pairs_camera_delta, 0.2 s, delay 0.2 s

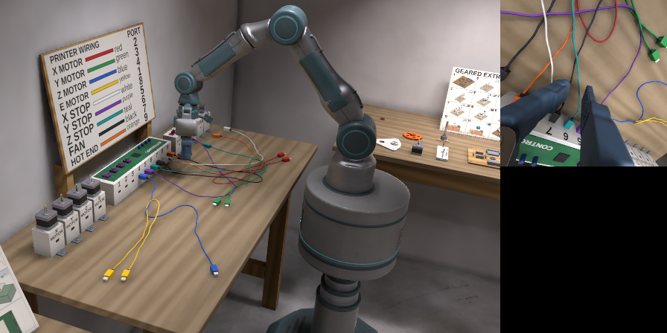R -217 -35 1831, -7 96 26, 6 26 -96, 25. Base. Camera 1701, 7 -90 -43

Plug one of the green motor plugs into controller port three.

position x=+41 y=+22 z=-38 rotation rx=+1.9 ry=-15.1 rz=-7.5 grip=+5 | base forward=+0 left=+0 turn_left=+0.0
